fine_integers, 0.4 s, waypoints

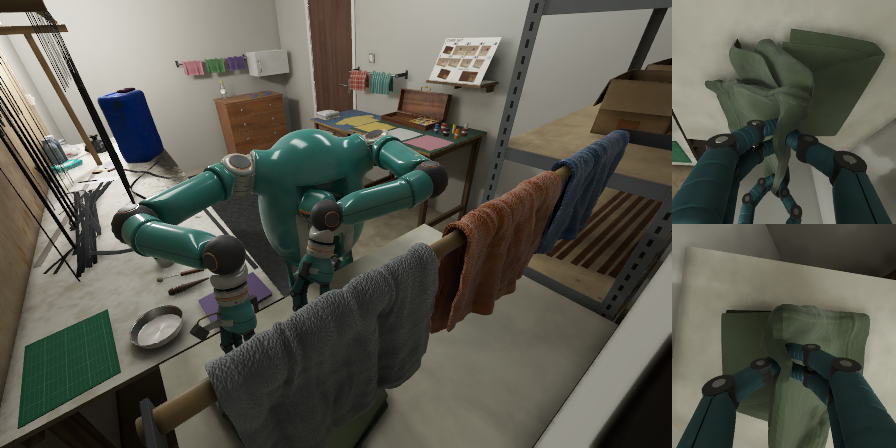R 541 -306 1003, 30 -7 -95, -81 -55 -21, 0, tips 0 -8 143, 12 8 145, -12 8 145. L 465 -157 1002, 29 -35 -89, 86 50 8, 1, tips 0 9 143, 12 -9 145, -12 -10 145. Base. Camera 939 -230 1554, -80 26 -54, 34 94 -5
54095,-30631,100307,-26552,14482,-4593,0,0,-823,14270,1152,796,14486,-1151,767,14465,46545,-15744,100241,13707,23150,-2264,107,0,904,14295,1151,-867,14508,-1152,-958,14523,0,0,0

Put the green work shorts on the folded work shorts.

57939,-28835,98307,-26479,14510,-4734,0,0,856,13370,1152,-595,13809,-1151,-510,13848,49449,-13607,98241,13657,22909,-1575,0,0,-840,13318,1152,556,13844,-1151,472,13827,-13,33,2
